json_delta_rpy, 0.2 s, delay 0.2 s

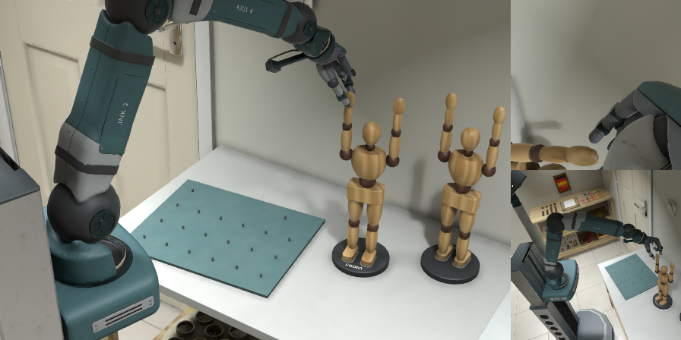R 668 43 407, 30 -38 -88, 79 61 0, 22, tips 15 21 124, 15 72 125, 7 43 75. Camera -395 -1052 1194, 51 67 -54, 80 -60 0

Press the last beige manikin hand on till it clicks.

{"arm": {"grip": 0.13, "thumb": {"thumb_x": 0.1, "thumb_y": 2.2, "thumb_z": 0.0}, "index": {"index_x": 0.0, "index_y": -3.0, "index_z": 0.0}}}
